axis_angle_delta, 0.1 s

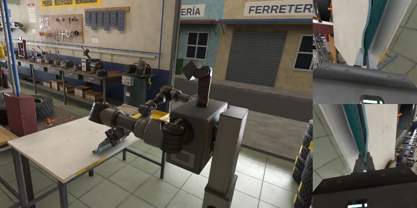R 645 -139 99, 75 0 -66, 66 0 75, 9. L 646 84 99, 75 0 -66, -66 0 -75, 10. Base. Camera -247 918 757, 50 -82 -29, -84 -54 7

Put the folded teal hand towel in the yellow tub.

right position: 0.7 0.3 3.3; rotation: 0.04 0.99 -0.10 5.1; gripper: 0.4
left position: 0.7 0.3 3.3; rotation: 0.06 1.00 0.01 4.7; gripper: 0.6
base: 0.0 0.0 0.0
